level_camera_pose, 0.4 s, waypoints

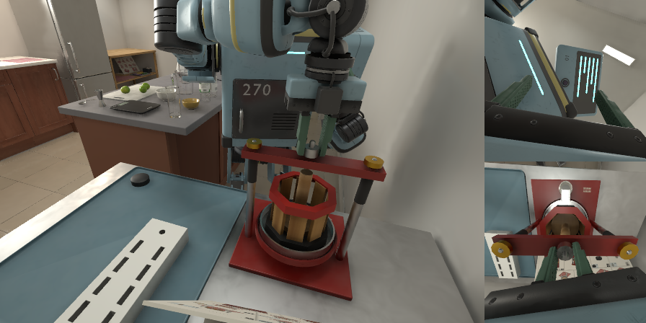R 130 187 380, 0 100 0, 100 0 -4, 27. L 225 103 719, -59 -79 14, 63 -56 -54, 110. Base. Camera 1337, 2 50 87, 100 -3 0
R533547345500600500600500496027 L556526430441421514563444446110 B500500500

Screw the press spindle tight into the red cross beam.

R533547345500600500561500420015
